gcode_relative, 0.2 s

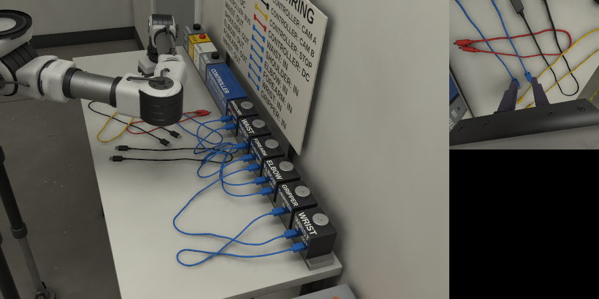R 607 185 883, -6 16 -99, -95 -32 0, 30. Base. Camera 364 -1055 1696, 28 72 -64, 95 -31 6

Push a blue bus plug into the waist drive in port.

G91 G1 X-7.6 Y8.9 Z-13.3 A1.0 B-0.2 C6.8 S29.8
